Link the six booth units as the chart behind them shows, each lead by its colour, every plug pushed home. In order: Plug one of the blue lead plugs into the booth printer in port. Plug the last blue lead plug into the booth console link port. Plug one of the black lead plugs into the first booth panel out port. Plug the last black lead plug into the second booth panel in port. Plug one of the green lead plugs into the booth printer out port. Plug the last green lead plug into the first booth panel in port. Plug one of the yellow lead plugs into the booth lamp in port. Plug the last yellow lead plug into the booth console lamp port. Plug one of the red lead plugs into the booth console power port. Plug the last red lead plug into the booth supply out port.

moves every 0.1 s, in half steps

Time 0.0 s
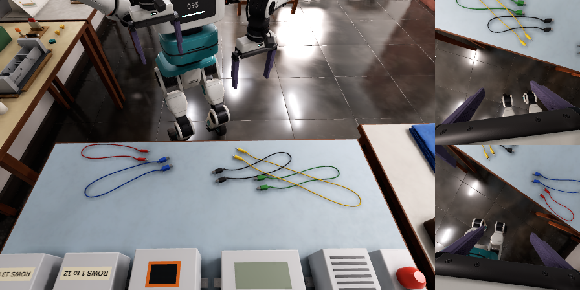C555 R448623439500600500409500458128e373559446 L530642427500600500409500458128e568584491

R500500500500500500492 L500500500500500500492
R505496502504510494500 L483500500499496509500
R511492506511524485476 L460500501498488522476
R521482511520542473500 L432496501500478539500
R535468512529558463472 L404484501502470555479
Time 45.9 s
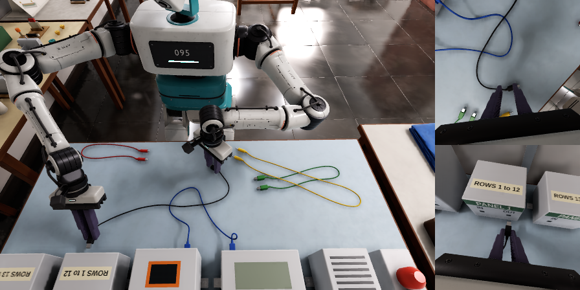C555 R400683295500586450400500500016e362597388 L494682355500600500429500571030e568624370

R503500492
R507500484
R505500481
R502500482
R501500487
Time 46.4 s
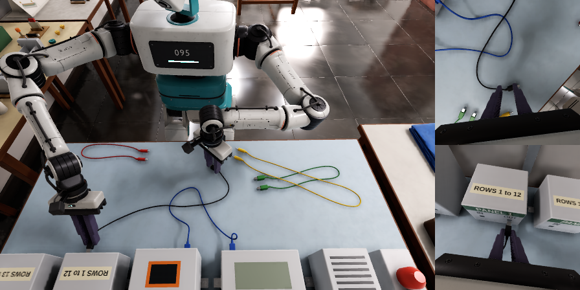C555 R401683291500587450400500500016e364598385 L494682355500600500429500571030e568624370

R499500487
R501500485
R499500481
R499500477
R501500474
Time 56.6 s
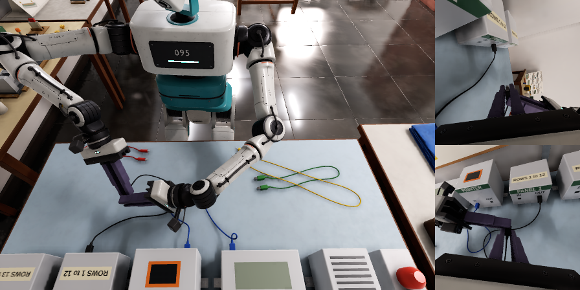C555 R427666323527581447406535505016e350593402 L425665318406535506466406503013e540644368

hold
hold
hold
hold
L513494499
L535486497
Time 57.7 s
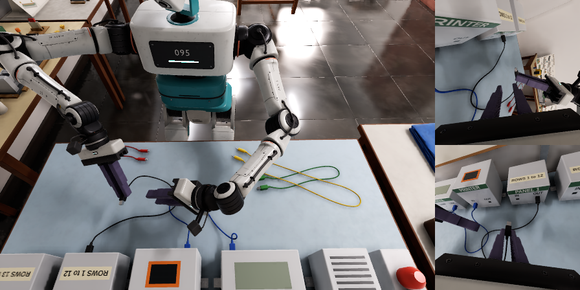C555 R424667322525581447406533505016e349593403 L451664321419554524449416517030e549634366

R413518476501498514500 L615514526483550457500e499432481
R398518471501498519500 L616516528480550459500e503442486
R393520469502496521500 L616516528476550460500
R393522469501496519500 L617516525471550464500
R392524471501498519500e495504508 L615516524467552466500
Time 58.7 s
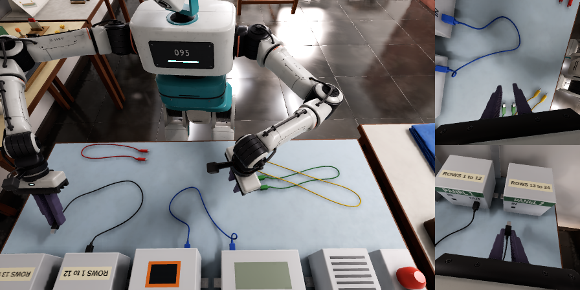C555 R371680304502587450400502500016e347598405 L515672335495599512468487594030e577615374

R488526447 L602536520477530492500
R500518461 L586542518488518496500
R504508481 L564538516
L539526511
L515512505
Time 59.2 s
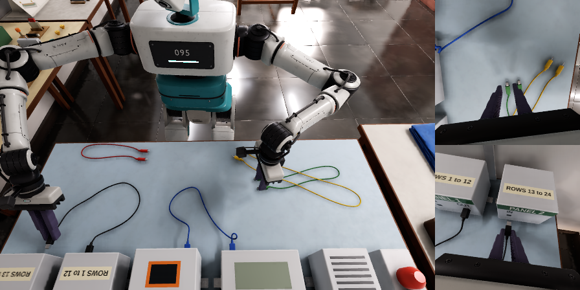C555 R369683296500587450400500500016e351600398 L536682339500600500483500598030e593616389

hold
hold
R503500490
R504500483
R504500481e515494483
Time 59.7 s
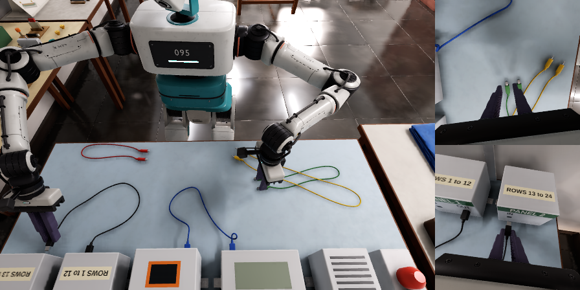C555 R369684294500587450400500500016e353601396 L536682339500600500483500598030e593617389

R502498484e513496484
R501498485
R499502487
R501500485
R501498480
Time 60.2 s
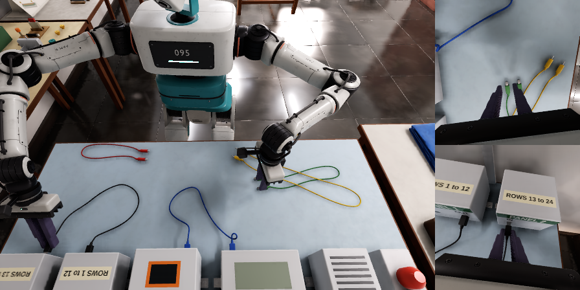C555 R370683290500587450400500500016e356601393 L536682339500600500482500598030e593617389

R501500476
R501500474
R501500476 L501502497
hold
hold
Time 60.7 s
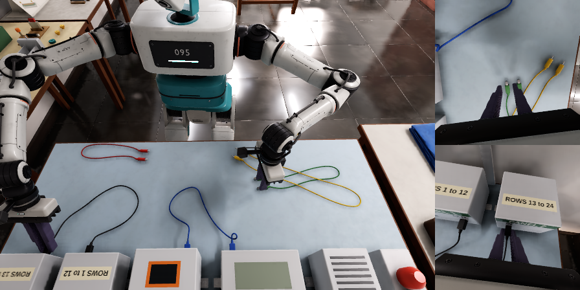C555 R370683287500587451400500500016e358602390 L536682339500600500483500598030e593617389

hold
R500500496
R501500504
R501500504
R501500504
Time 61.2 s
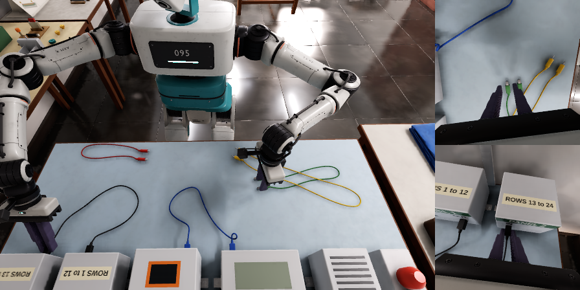C555 R370684287500586450400500500016e357602391 L536682339500600500482500598030e593617389

hold
hold
R501500504502498499514
hold
R501500504500500500500
hold
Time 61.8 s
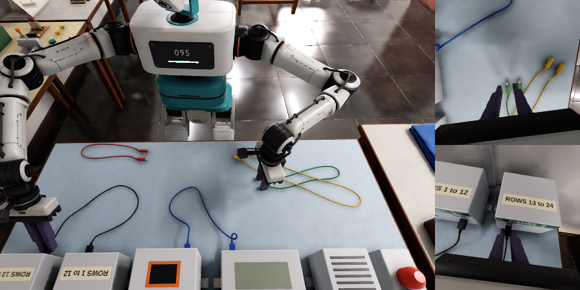C555 R370684288500587450400500500026e357602392 L536682339500600500482500598030e593617389

hold
hold
R499488509 L500512500500500500495
R499466520 L500530500
R518448534501502497500e479466530 L500540500
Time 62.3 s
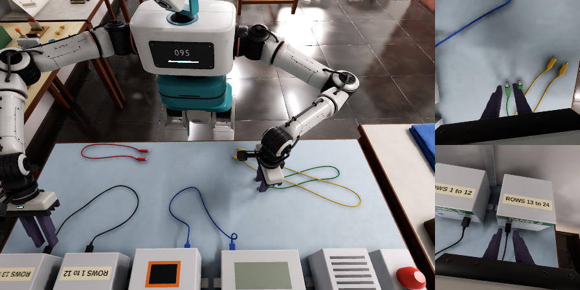C555 R370678291500587450400500500030e355600394 L536687339500600500482500598030e593618389

R547442544501504491500e479460534 L500542500
R576452546501506485500e485468527 L500532500
R601472540501508480500e494482513 L498518501
R614486535500510478500e503486501 L499508498500500500475
R618488533499512477500e510486492
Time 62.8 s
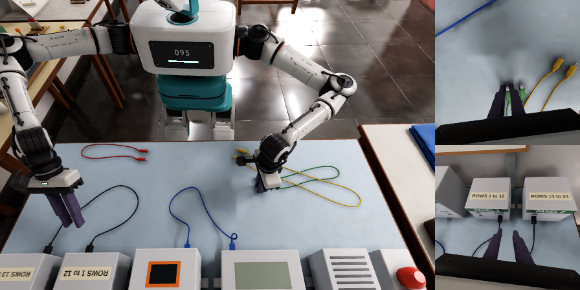C555 R395669302510585449402516508030e352592400 L536692339500600501482499598013e592620389

R618490533499510477500e511490489
R617488531498510477500e514492486
R616488532498510477500e517492483
R616488534498510477500e521496477
R616490532498510477500e524500473
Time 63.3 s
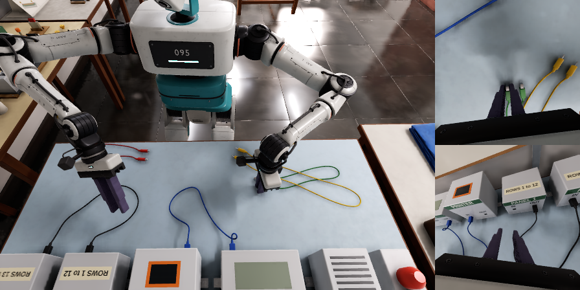C555 R428665311522580445409537517030e356590395 L536692339500600500482500598013e592620389

R616490532495510476500e529502469
R616488532495510476500
R616488532496510478500
R614488533496510478500
R613488531494510479500e555522455
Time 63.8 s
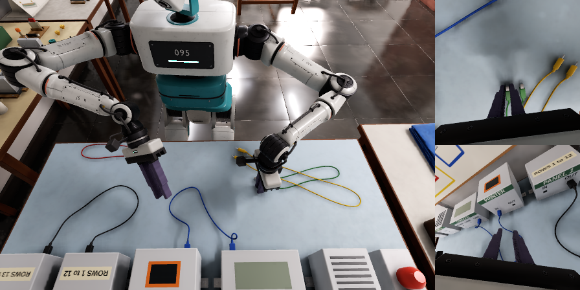C555 R460662320532572439420556523030e367593384 L536692339500600500482500598013e592620389

R599490528495510481500e557520459
R578492523495508483500e546518469
R548494513496504489500e531514481
R519498505
hold
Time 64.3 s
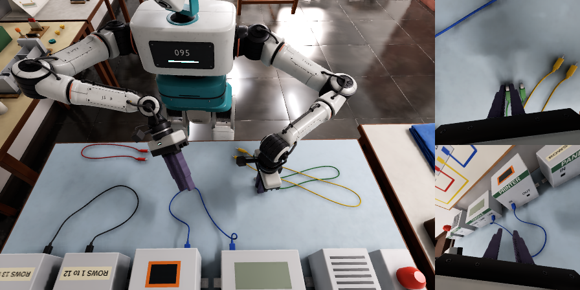C555 R475661325536566435427564525030e378597377 L536692339500600500482500598013e592620389

R500500500
R500500500
L500486500
L500460500
L483440494504492500500
L453430484519478504500
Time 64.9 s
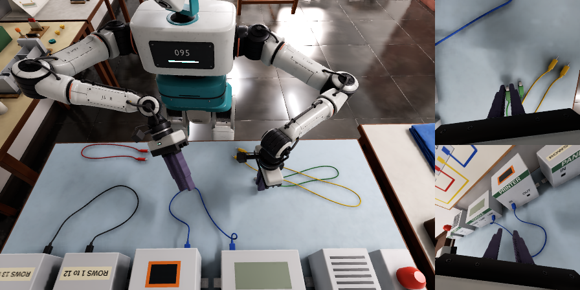C555 R475661325536566435427564525030e378597377 L535685338499600501480499598013e591618387

L427438473529464508500
L406460464536454514500e412492423
L395474462538450520500
L392478459537448522500
L393480458534446526500
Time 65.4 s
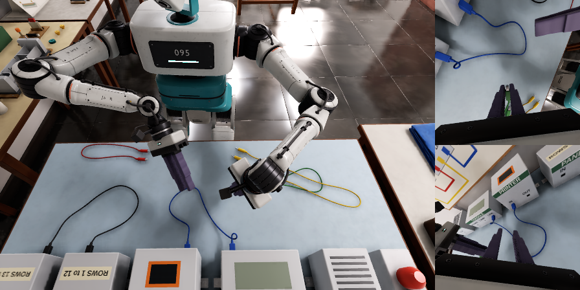C555 R475661325536566435427564525030e378597377 L509673329478592531445462574013e568617369

L393478456529446530500
L393478456526446533500
L395480457523446536500e474524495
L407482459518452534500
L427486466511462528500
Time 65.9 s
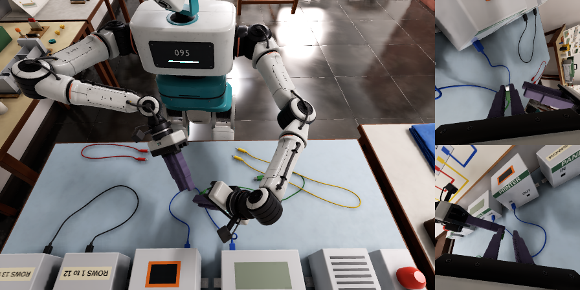C555 R475661325536566435427564525030e378597377 L480667317437571531436429530013e555623364

L455490477505474517500
L483496489501488508500
hold
hold
hold
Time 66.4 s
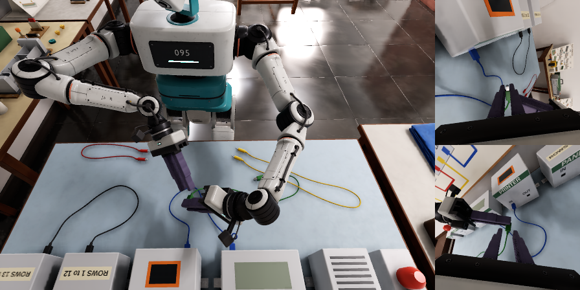C555 R475661325536566435427564525030e378597377 L474666314428564525439423521013e556626365

hold
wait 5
R505510490500502500500
R512522480498504501500
R513524478
R510520481
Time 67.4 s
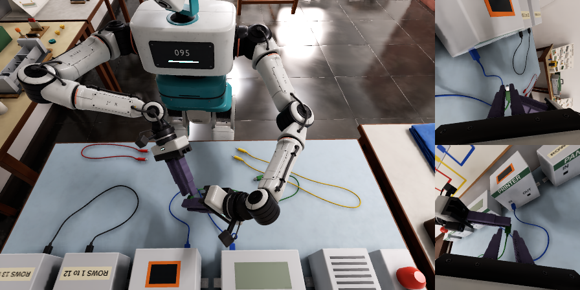C555 R477664321535566433428564525030e381600375 L474666314428564525439424521013e556626365

R506512489
R504506494
R501502497
hold
hold
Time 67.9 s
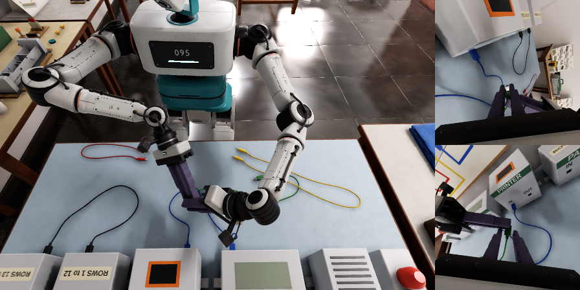C555 R478666319535566433428564525030e383601374 L474666314428564525439424521013e556626365

R500500500500502500470
hold
hold
hold
hold
